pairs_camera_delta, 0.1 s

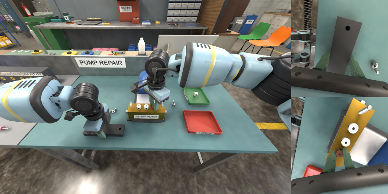R 40 41 457, 1 71 70, -60 -56 57, 21. L -187 149 447, -1 71 70, 2 -70 71, 50. Base. Head 0 45. Camera 439, 0 -71 -71

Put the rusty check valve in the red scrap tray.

R: position x=+0 y=-3 z=-3 grip=-19 | L: position x=+0 y=+0 z=+1 rotation rx=+0.1 ry=+0.1 rz=-0.1 grip=-10
